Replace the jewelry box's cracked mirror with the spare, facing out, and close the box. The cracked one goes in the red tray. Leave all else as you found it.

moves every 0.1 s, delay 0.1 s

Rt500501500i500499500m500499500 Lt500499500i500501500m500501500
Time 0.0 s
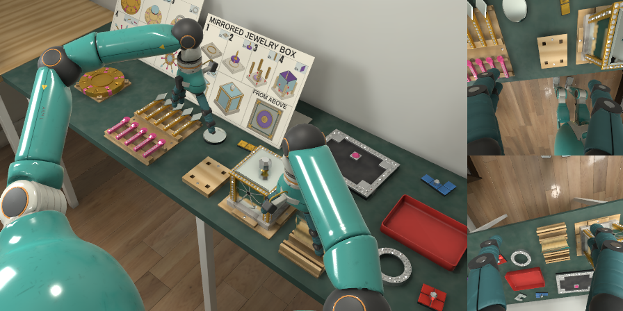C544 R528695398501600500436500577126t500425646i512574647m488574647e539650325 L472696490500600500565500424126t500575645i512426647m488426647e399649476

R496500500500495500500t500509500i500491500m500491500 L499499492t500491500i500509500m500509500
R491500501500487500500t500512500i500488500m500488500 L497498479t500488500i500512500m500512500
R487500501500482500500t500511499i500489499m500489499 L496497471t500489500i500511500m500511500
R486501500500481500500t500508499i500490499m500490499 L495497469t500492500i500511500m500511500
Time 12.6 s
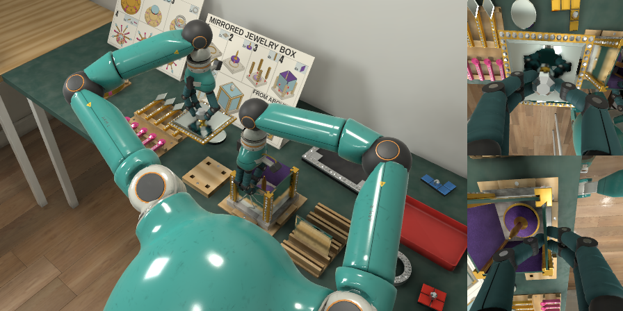C544 R509723452499600500435499424000t500493644i512508646m488508646e572661411 L476701497500600500577500436022t500519644i512481646m488480646e409666475

R500476501
R500463500e496480493
R500457500e494475491
R500456500
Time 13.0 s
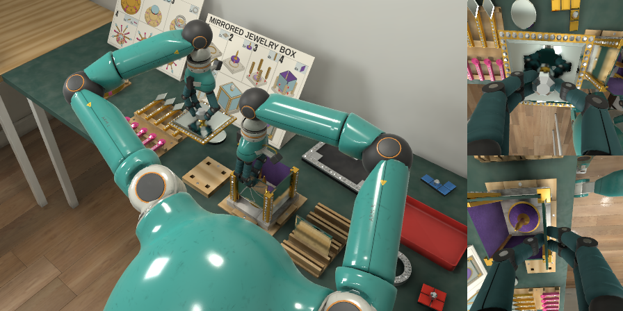C544 R509714452499600500435499424000t500493644i512508646m488508646e571657410 L476701497500600500577500436022t500519644i512481646m488480646e409666475

R501457500
R503459499500501499500
R512469498501505497500
R524481495501509496500
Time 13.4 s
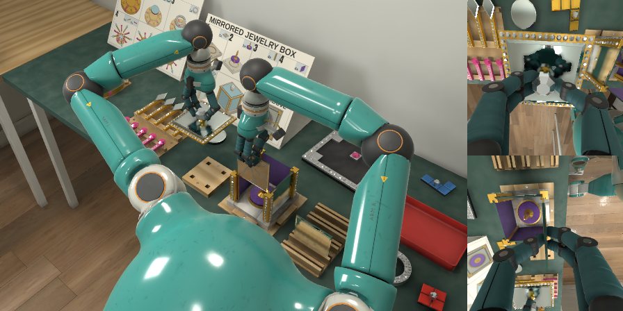C544 R509695452500600500435500424000t500493644i512508646m488508646e568649407 L476701497500600500577500436022t500519644i512481646m488480646e409666475

R537492493500513495500e520489485
R544499492500516494500e525491483 Lt500471486m500526489
R546502491500518493500e526494483
R547503491500518493500e525496483
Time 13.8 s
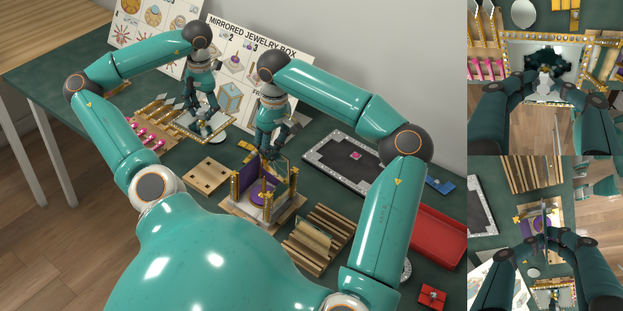C544 R526691449508600500420507440000t500493644i512508646m488508646e579643399 L476701497500600500577500436022t500519644i512481646m488480646e409665475

R547502491500518493500
R547502491500518493500
R547502491500518492500
R547502491501518492500e519497482
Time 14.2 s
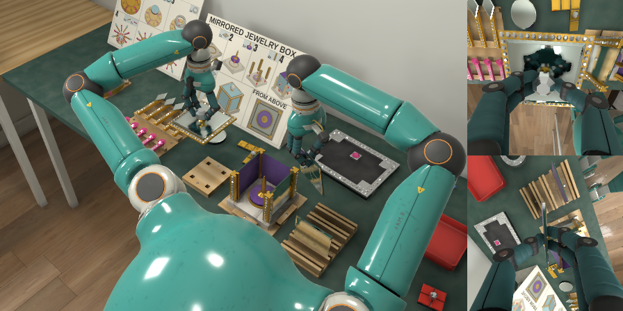C544 R544692445516599498409514461000t500493644i512508646m488508646e587643393 L476701497500600500577500436022t500519644i512481646m488480646e409666475

R546502491501518493500e517497483
R546503492500518493500e516499483
R547505492500517493500e516502485
R547506492500517493500e516503485
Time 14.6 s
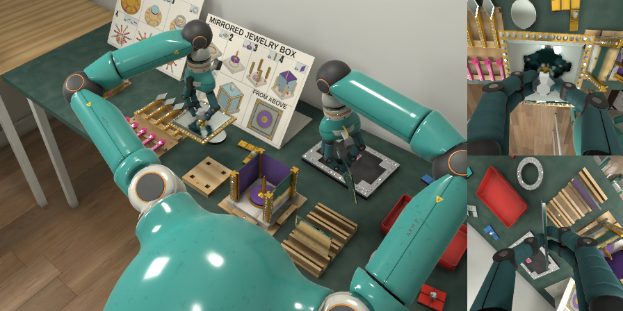C544 R567693441526596492404526490000t500493644i512508646m488508646e596643384 L476701497500600500577500436022t500519644i512481646m488480646e409666475

R547510491500517493500e516505486
R548513491500518493500e516507486
R548517491501517493500e515509489
R548519492501517493500e515510489
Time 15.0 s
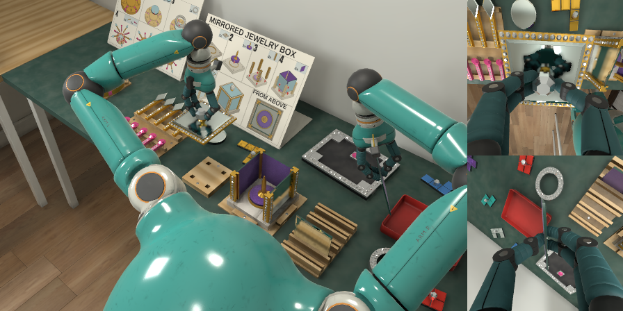C544 R588698437533593485407535515000t500493644i512508646m488508646e603646378 L476701497500600500577500436022t500519644i512481646m488480646e409666475

R548522492500517493500e514512491
R548524491500517493500e513513492
R548525491501516493500e512514494
R548524492501516493500e511514495
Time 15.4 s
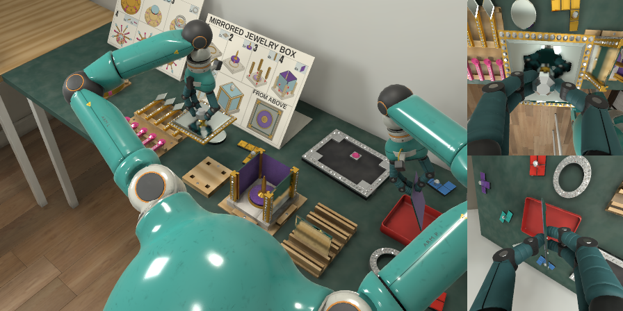C544 R607706434536590477416542535000t500493644i512508646m488508646e608650376 L476701497500600500577500436022t500519644i512481646m488480646e409665475

R549524491501517493500e510515497
R545523492500516494500e508515499
R528515495500509496500
hold
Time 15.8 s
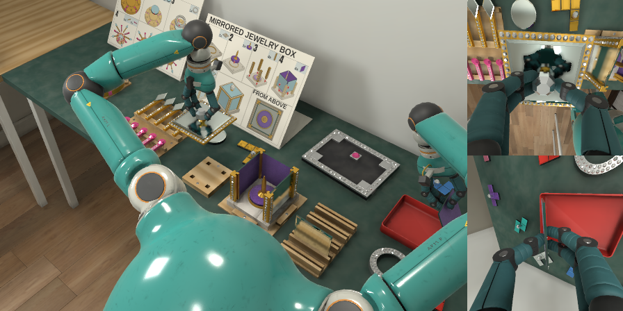C544 R629718429538587468433550555000t500493644i512508646m488508646e613657374 L476701497500600500577500436022t500519644i512481646m488480646e409665475

hold
hold
R500499500
hold
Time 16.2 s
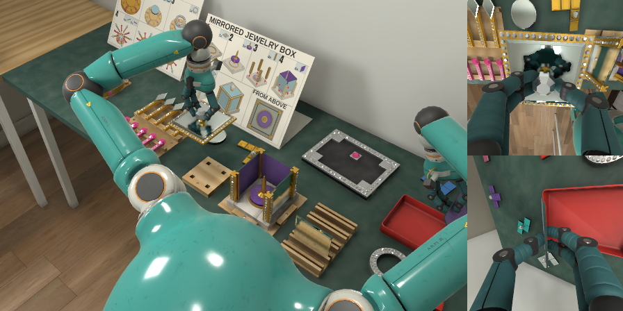C544 R630718429539587468434550556000t500493644i512508646m488508646e613657374 L476701497500600500577500436022t500519644i512481646m488480646e409665475

R500506500500501499500
R499517500499501499500
R499526500498501499500
R499528501
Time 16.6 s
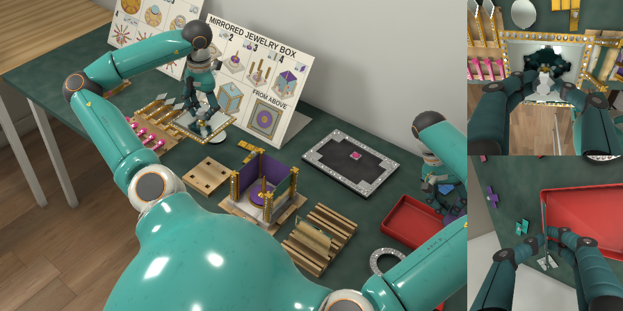C544 R630723429539586467435551556000t500493644i512508646m488508646e613659375 L476701497500600500577500436022t500519644i512481646m488480646e409665475

R497525502499500498500
R495520504498500497500
R493516506498500497500
R492514507498500497500e492505516
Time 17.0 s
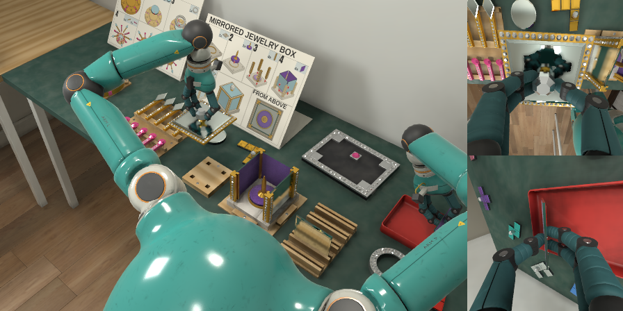C544 R628733431542584465437555555000t500493644i512508646m488508646e613664379 L476701497500600500577500436022t500519644i512481646m488480646e409665475

R492512506497500497500
R492512506497500497500t500526483
R494512505498500498500t500514493i500487494m500487494
R495511504499500498500t500499500i500499500m500499500
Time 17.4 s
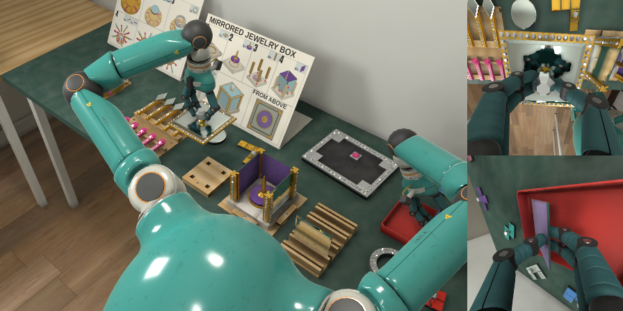C544 R625739434546580461439560552000t500494644i512509647m488509647e609668387 L476701497500600500577500436022t500519644i512481646m488480646e409665475

R497509502t500498500i500501499m500501499
R500505500500500501500t500497500i500502499m500501499
R501502499501500502500t500496500i500502499m500502499
R501501499502500502500t500491501i500506500m500507500
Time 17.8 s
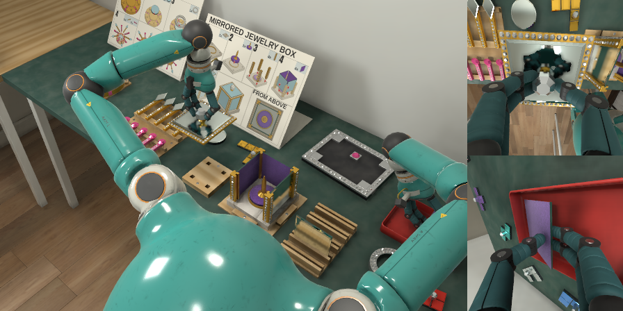C544 R624741434546580461440560552004t500491644i512512647m488512647e609669388 L476701497500600500577500436022t500519644i512481646m488480646e409665475

R501502500503500503500t500485501i500512500m500513500
R500502500503500503500t500488501i500509500m500510500
R499502500503500504500t500493501i500507500m500505500
R499502501504500505500
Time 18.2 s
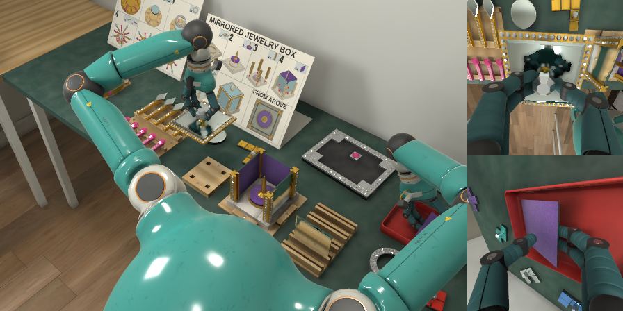C544 R624742434543583464437556554028t500478645i512522647m488523647e610669386 L476701497500600500577500436022t500519644i512481646m488480646e409665475

R497503502505500506500
R494503504507500507500i500499500
R493503506508500509500
R491503508508500510500
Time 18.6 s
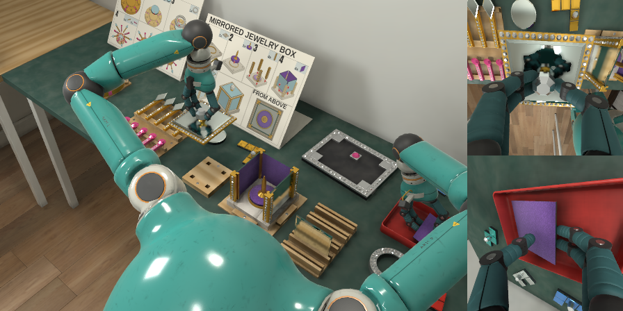C544 R622743436534590471432545559030t500476646i512524647m488523647e613670382 L476701497500600500577500436022t500519644i512481646m488480646e409666475

R491503508508500510500i500499500m500499500
R490504508509500510500e506501490
R493503507507500508500
R496501503503500504500
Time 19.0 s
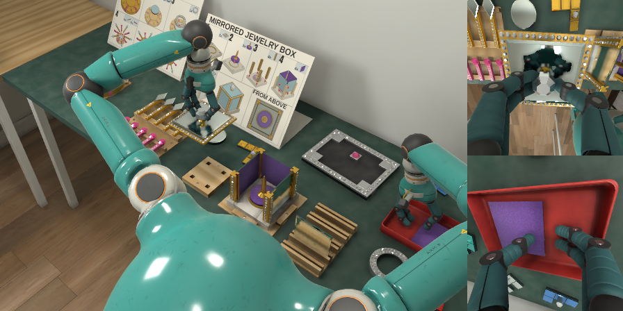C544 R618745440520597483427526563029t500476646i512523647m488522647e616671378 L476701497500600500577500436022t500519644i512481646m488480646e409666475

hold
hold
hold
R500478500500493502500t500503499i500498499m500498499
R499458499500486505500t500506498i500495499m500495499
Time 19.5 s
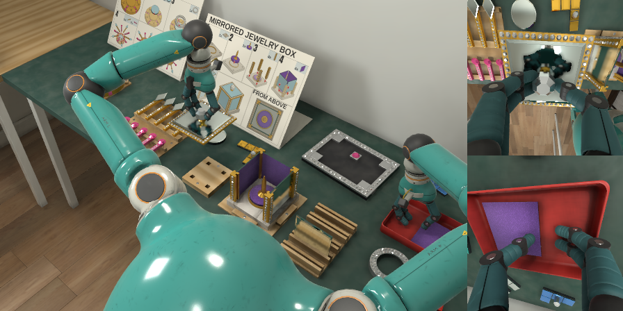C544 R617745440519597484426524562029t500476646i512523647m488522647e616670376 L476701497500600500577500436022t500519644i512481646m488480646e409666475

R494454498500484506500t500502500i500498500m500499500
R488464497500483505500t500499501i500500501e499483491
R480473497500483505500e498485494
R474481495499483506500i500501500e499490494
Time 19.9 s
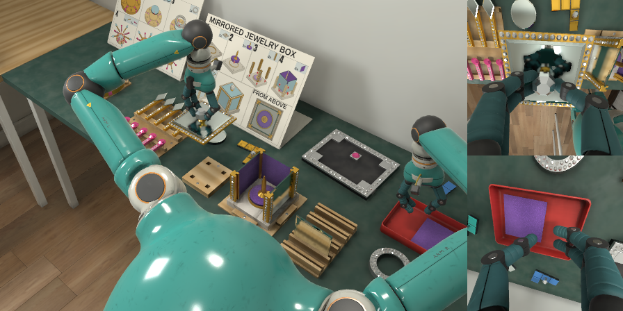C544 R615728439515598488413519545024t500479645i512520647m488520646e616664373 L476701497500600500577500436022t500519644i512481646m488480646e409666475

R472486493499483506500e500494495
R471486494499482505500e499494497
R470486494499483505500e498493498
R470487494499483506500
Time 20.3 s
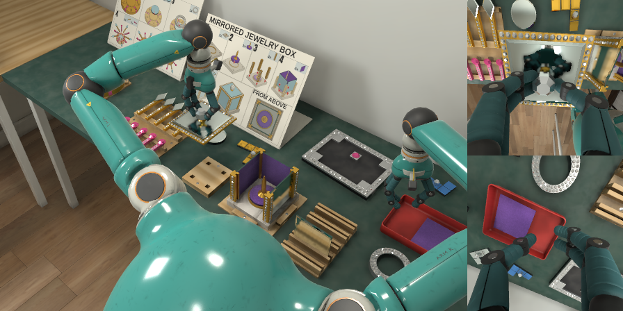C544 R601720437510599490402511517026t500478646i512521647m488521646e616659370 L476701497500600500577500436022t500519644i512481646m488480646e409666475

R471487494500483506500
R471487494500483506500
R471489493499483506500
R471490494499483506500
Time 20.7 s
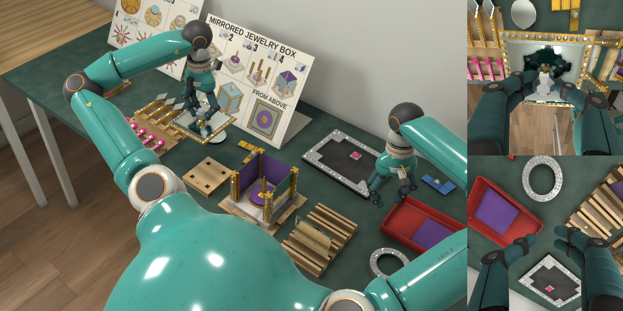C544 R588715434504600491400503492026t500478646i512521647m488521646e615658370 L476701497500600500577500436022t500519644i512481646m488480646e409666475

R471491495499482506500
R470491494500482506500e496495504
R470493494500483506500
R471493494499483506500
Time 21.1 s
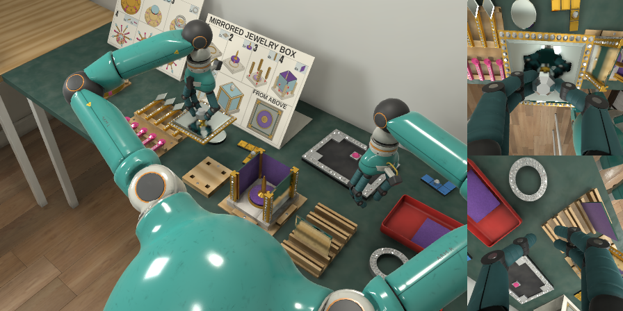C544 R577712432498600491405496469026t500478646i512521647m488521646e614657372 L476701497500600500577500436022t500519644i512481646m488480646e409665475

R472495494499483506500
R471496494499483506500
R471497494499483506500
R471496495500483506500e493499511
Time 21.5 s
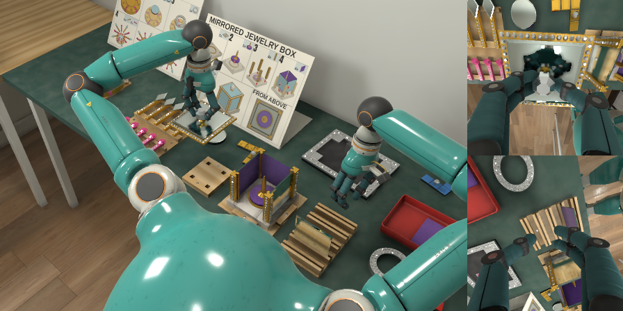C544 R564709429493599489417488446026t500478646i512521647m488521646e612657375 L476701497500600500576500436022t500519644i512481646m488480646e409665475

R471496494500483506500e493499511
R473496494500484505500e493501512
R484498497499490504500e496501507
R495500499e498500503
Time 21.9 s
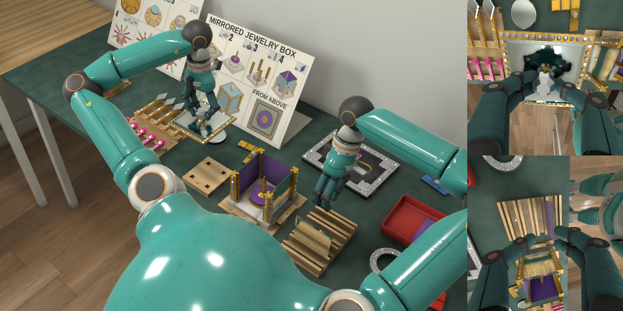C544 R552707427488598486434481427026t500478646i512521647m488521646e609657380 L476701497500600500577500436022t500519644i512481646m488480646e409665475

R500500500
R500500500500500500500
R499502499t500504500i500496500m500496500
R496510495501500499500t500505498i500497499m500497499
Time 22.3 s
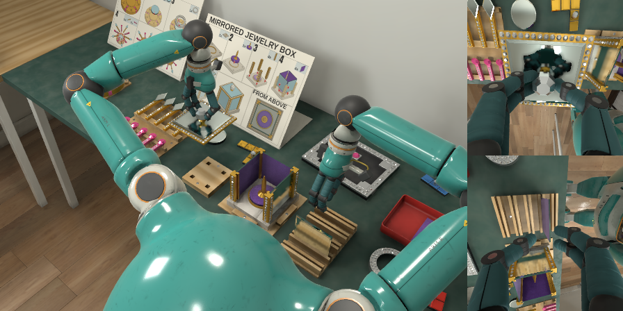C544 R550707426487598485437480425026t500478646i512521647m488521646e609657381 L476701497500600500576500436022t500519644i512481646m488480646e409665475

R493519491502501499500t500514495i500490497m500490497
R492523490502501498500t500503500i500498500m500499500
R493523490t500508497i500493498m500494498
R495521494501500499500t500495502i500503501m500503501
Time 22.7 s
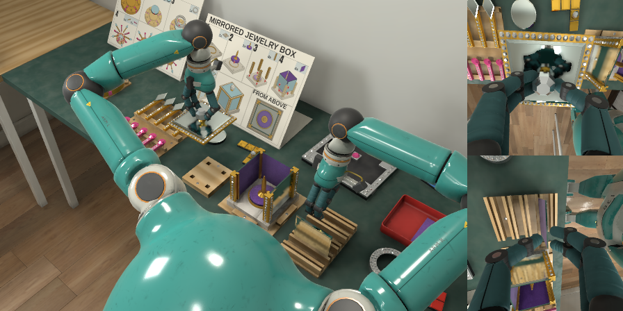C544 R548714423489598487436483425010t500488643i512515645m488514645e610659381 L476701497500600500577500436022t500519644i512481646m488480646e409665475

R498519498t500495502i500502501m500502501
R500518500m500503502e502506501
R500517500e501504501
R500516500
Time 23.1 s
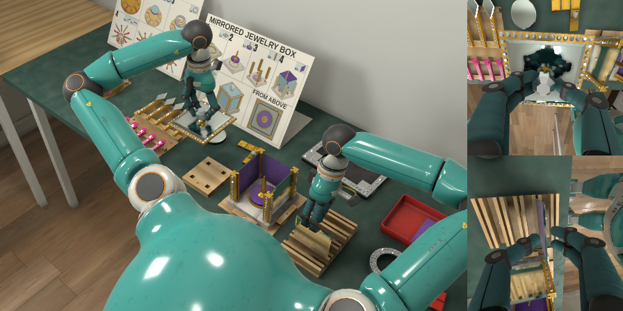C544 R547724422490599487436484425016t500483645i512516646m488516646e611663382 L476701497500600500577500436022t500519644i512481646m488480646e409666475

R500516500
R500510500
hold
hold
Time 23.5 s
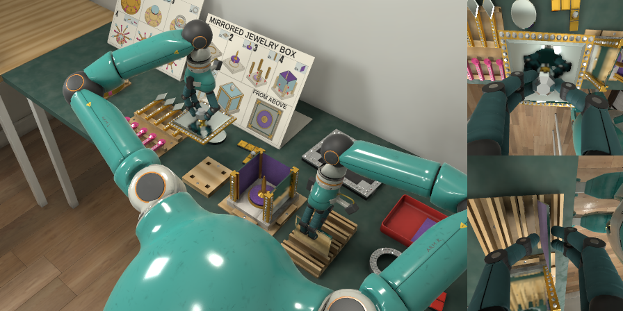C544 R547729422490599488436484425017t500483645i512516646m488517647e611665383 L476701497500600500577500436022t500519644i512481646m488480646e409666475

Rt500504500i500497500m500496500
Rt500505500i500496500m500495500
Rt500505500m500495500
Rt500505500i500496500m500495500 Lt500472486i500525489m500526488
Rt500505500i500496500m500495500
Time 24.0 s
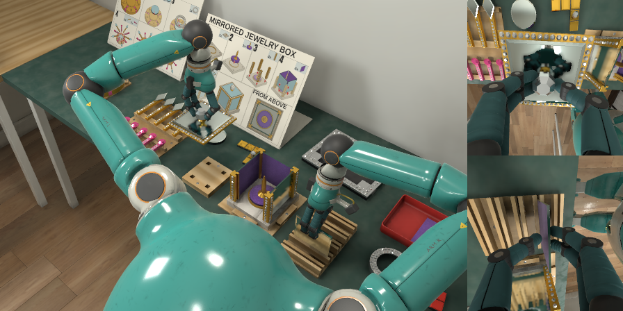C544 R547729422490599488436484425009t500487645i512513646m488513647e611665383 L476701497500600500577500436022t500519644i512481646m488480646e409665475

Rt500505500i500496500m500495500
Rt500505500i500496500m500494500
Rt500500499i500498500m500499499
Rt500512494i500492496m500490495
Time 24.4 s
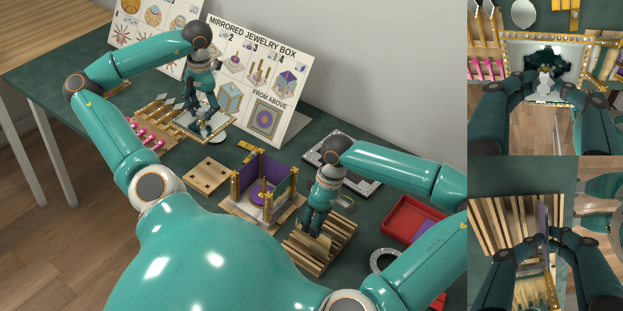C544 R547729422490599488436484425001t500491646i512510647m488509648e611665383 L476701497500600500577500436022t500519644i512481646m488480646e409665475

Rt500523486i500483491m500481490
Rt500531479i500477487m500475486
R500500500t500529480i500478488
Rt500528481
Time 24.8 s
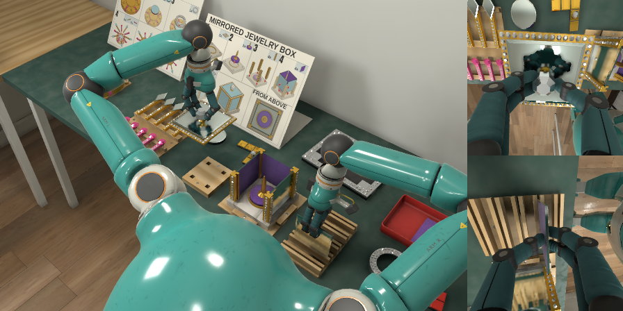C544 R547729422490599488436484425000t500493644i512508646m488508646e611665383 L476701497500600500577500436022t500519644i512481646m488480646e409666475

Rt500528482
hold
R500499500
R500495500
R500489500
R500480500
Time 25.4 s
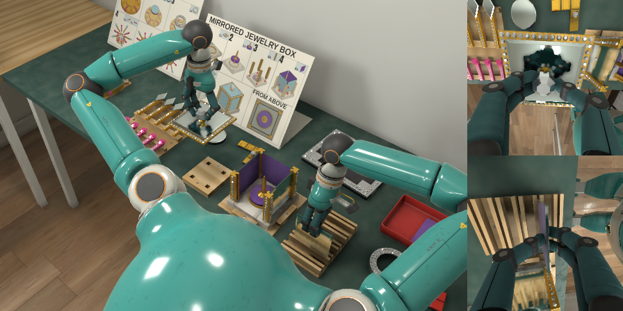C544 R547727422490599487436484425000t500493644i512508646m488508646e611664382 L476701497500600500577500436022t500519644i512481646m488480646e409666475

R499471500
R500459500e495478493
R500449500
R500445500
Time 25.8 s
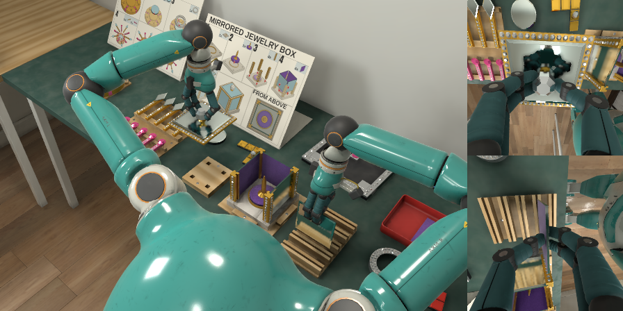C544 R547710422490599488436484425000t500493644i512508646m488508646e609656380 L476701497500600500577500436022t500519644i512481646m488480646e409666475

R498448501e490477496
R492457507500500501500e486480503
R483468514501500501500e481484512
R472482523501500501500e475490523
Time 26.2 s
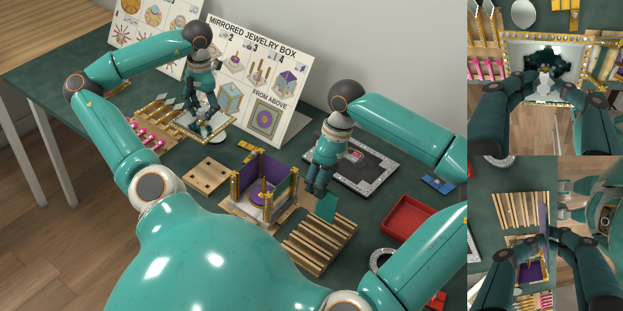C544 R544693424489599488436484425000t500493644i512508646m488508646e605649380 L476701497500600500577500436022t500519644i512481646m488480646e409665475

R463493530502500501500e470494530
R459500534503500502500e466497532
R458501534503501502500e464499531
R458501534503501502500e462500529
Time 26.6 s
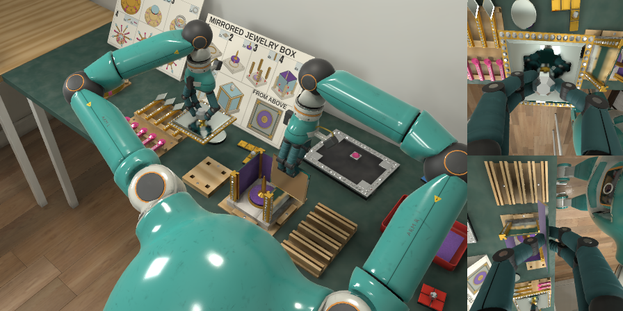C544 R528690437487599491437484424000t500493644i512508646m488508646e593646391 L476701497500600500577500436022t500519644i512481646m488480646e409665475

R459501533503500502500e462501525
R467506527503500502500e469504520
R477510519e479505514
R488510509
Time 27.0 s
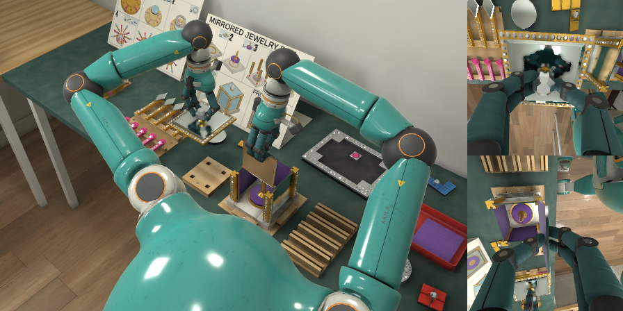C544 R513692450485599494437485424000t500493644i512508646m488508646e577647402 L476701497500600500577500436022t500519644i512481646m488480646e409666475

R496508503
R500506500
R501504500
hold
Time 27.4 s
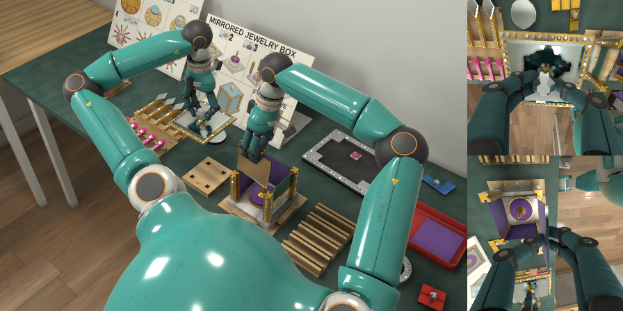C544 R511695451484599494437486424000t500493644i512508646m488508646e574649405 L476701497500600500576500436022t500519644i512481646m488480646e409665475

hold
hold
R499500498
R499502497500499500500
R499503497500498500500
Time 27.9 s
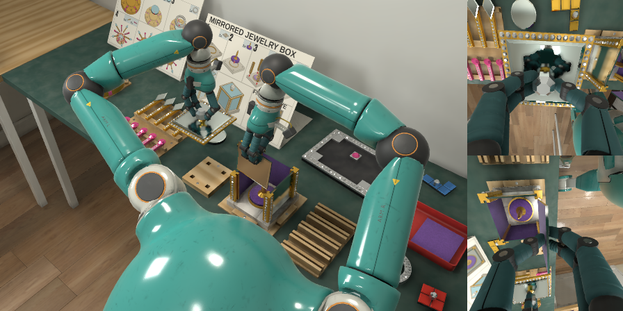C544 R510695451484599495437486424000t500493644i512508646m488508646e575649405 L476701497500600500577500436022t500519644i512481646m488480646e409665475

R499504498
R499504499
R500504500
R500504500t500527483i500477488m500475486
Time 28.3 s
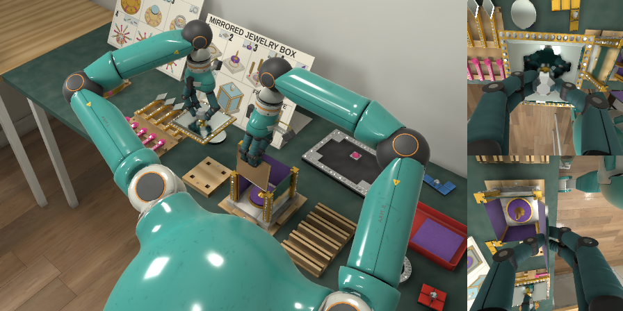C544 R510697450484599494438486423000t500493644i512508646m488508646e575650405 L476701497500600500577500436022t500519644i512481646m488480646e409665475

R501504499
R501503499
R502502498
R502503498
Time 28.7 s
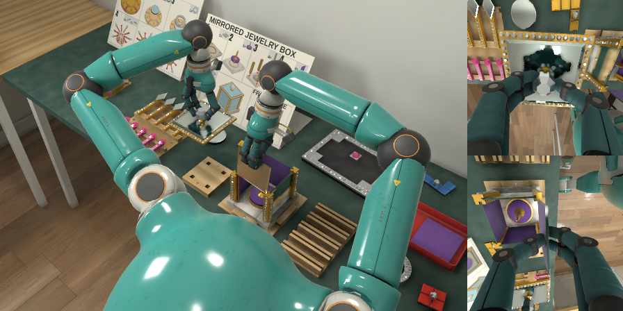C544 R511699450484599494438486423000t500493644i512508646m488508646e576651405 L476701497500600500577500436022t500519644i512481646m488480646e409665475

R501503499
R500504500
R500505500
R500504500
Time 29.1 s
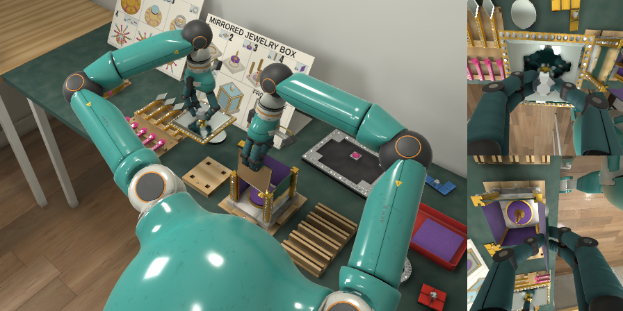C544 R511701450484599494438486423000t500493644i512508646m488508646e577652405 L476701497500600500577500436022t500519644i512481646m488480646e409665475

hold
hold
hold
R498504502498500498500
R496509504496500497500e486501507
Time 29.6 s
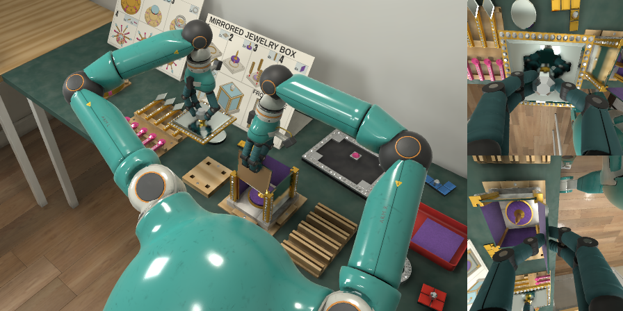C544 R511701450484599494438486423000t500493644i512508646m488508646e577652405 L476701497500600500577500436022t500519644i512481646m488480646e409665475

R496514505495500496500
R497518504496500497500
R499527502
R500533501e501515507
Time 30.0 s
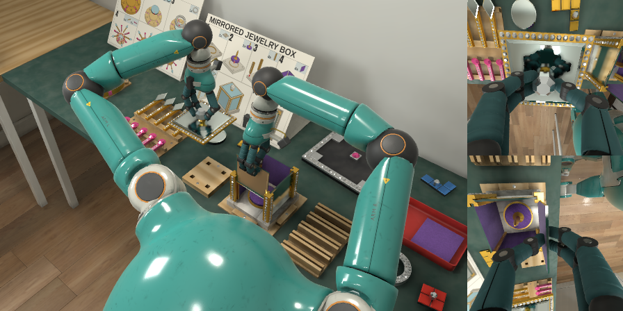C544 R509707451489599488437484424000t500493644i512508646m488507646e572654409 L476701497500600500577500436022t500519644i512481646m488480646e409665475

R500534500e503514505
R500531500500500500500e503513504
R500523500
R500515500
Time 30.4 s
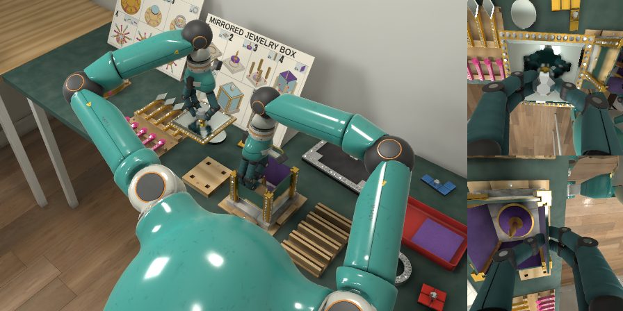C544 R509721452489599487437483424000t500493644i512508646m488508646e573660411 L476701497500600500577500436022t500519644i512481646m488480646e409665475

hold
R500501500
hold
hold
R500500500
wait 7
Rt500519490i500483492m500482491 L502499498
Rt500506498i500495498m500494498 L504500496
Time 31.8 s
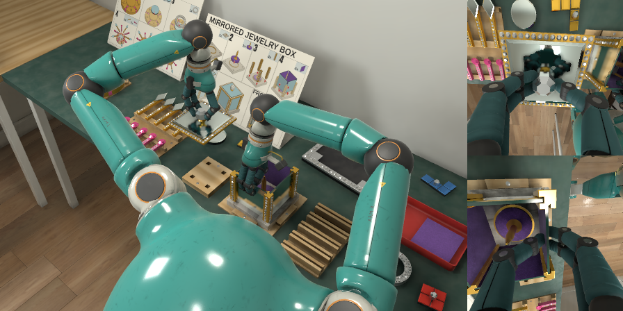C544 R509725452489599488437483424000t500493644i512508646m488508646e573662411 L476701497500600500577500436022t500519644i512481646m488480646e409665475

Rt500499500i500501500m500501500 L506500495
Rt500498500i500502500m500502500 L506500496
Rt500497499i500503499m500503499 L505499496
Rt500496500i500504500m500505500 L505499496
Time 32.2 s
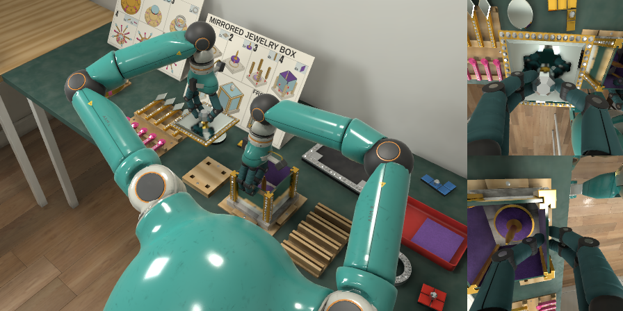C544 R509725452489599488437484424002t500491645i512510646m488510647e573662411 L478701495500600500576500436022t500519644i512481646m488480646e410665476

Rt500491500i500508500m500508500 L505499495
R500499500i500506501 L505500495
R500492500m500504500 L506500495
R500483500t500498501 L506499495
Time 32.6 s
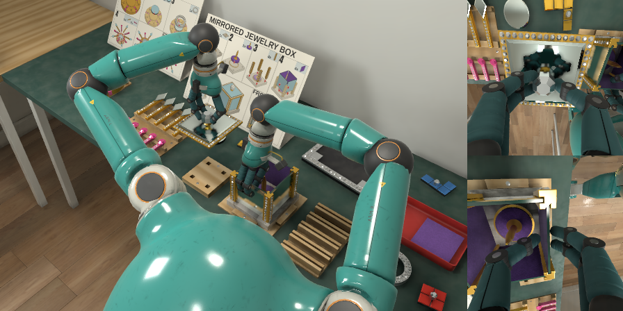C544 R509725452489599488437483424016t500483645i512516646m488516647e573662411 L481701494500600500576500436022t500519644i512481646m488480646e411664476

R501469499 L506499495
R504459498t500495500i500505500m500505500e498479492 L508500493
R514462493t500487500i500513500m500513500 L516501486
R527472486i500513500 L525501479
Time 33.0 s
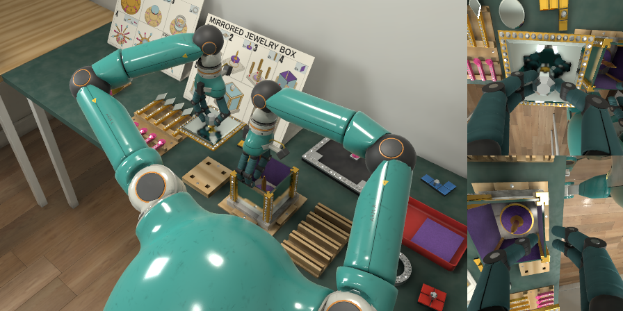C544 R510713452489599488437484424021t500480646i512518646m488519647e573657409 L484701491500600500577500436022t500519644i512481646m488480646e413663477

R538483480i500509500 L534501472
R545490478e539494475 L540502468e533484512
R548492477e539495471 L541502466e538482511
R547492476e538498469 L541502465e542482509
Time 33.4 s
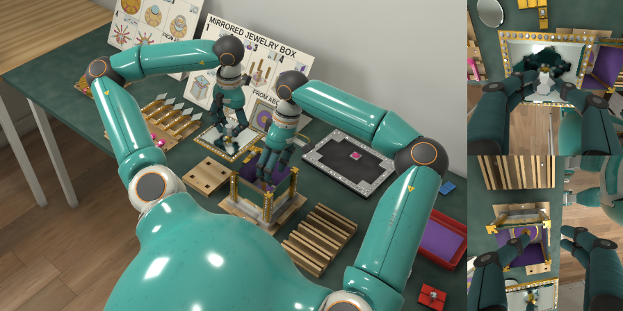C544 R527703443489599488437484424045t500468646i512531647m488530647e591652397 L500702478500600500576500436022t500519644i512481646m488480646e429657483

R547493475e535501468 L540503466e544484507
R547492476e533501466 L538504468e543486505
R547492476e530502465 L527510478e531493503
R544492478e525502467 L514516488
